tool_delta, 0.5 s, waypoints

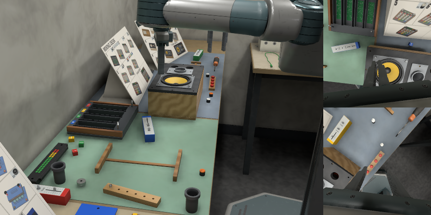R 279 489 1750, 0 100 0, 94 0 34, 67. L 2 482 1394, 1 100 -1, -9 1 100, 7. Base. Camera 1451, 0 42 91, 100 -1 0

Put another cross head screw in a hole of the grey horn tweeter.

R500500500500500500500 L451649507499501494493 B500500500
